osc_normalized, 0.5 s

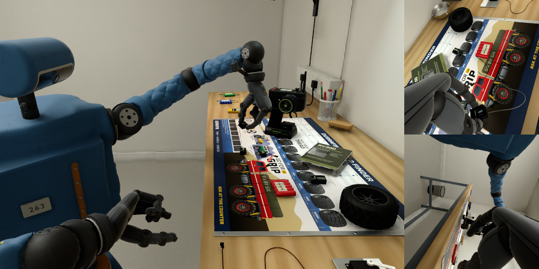R 522 115 963, 39 81 -44, -84 51 20, 28, tips 17 15 124, 26 77 125, 6 44 75, -13 41 67. L 377 548 1031, -43 -19 -88, -87 -17 46, 7, tips 17 -29 124, 25 -61 124, 6 -45 63, -14 -43 57. Camera 907 -133 1333, -69 63 -37, 68 73 -3

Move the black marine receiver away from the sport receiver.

[0.000, 0.000, 0.000, 0.000, 0.000, 0.000, 0.42, 0.000, 0.000, 0.000, 0.000, 0.000, 0.000, 0.000, 0.000, 0.000, 0.000, 0.000, 0.000, 0.133, -0.279, -0.024, -0.144, -0.040, -0.527, 1.00, 0.000, 0.000, 0.000, 0.000, 0.000, 0.000, 0.000, 0.000, 0.000, 0.000, 0.000, 0.000]
